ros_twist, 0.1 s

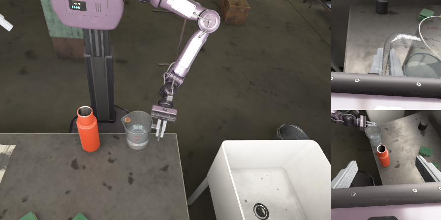R 495 -183 541, 17 71 -68, 97 -24 -1, 110. L 522 309 122, 90 -22 -38, -23 -97 1, 10. Camera 1054 153 944, -62 18 -76, 10 98 15

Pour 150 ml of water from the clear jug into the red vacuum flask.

right_twist: {linear: {x: 0.000, y: 0.000, z: 0.000}, angular: {x: 0.00, y: 0.00, z: 0.00}}
right_gripper: {position: 0.110}
left_twist: {linear: {x: -0.003, y: 0.001, z: 0.027}, angular: {x: 0.00, y: 0.00, z: 0.00}}
left_gripper: {position: 0.000}
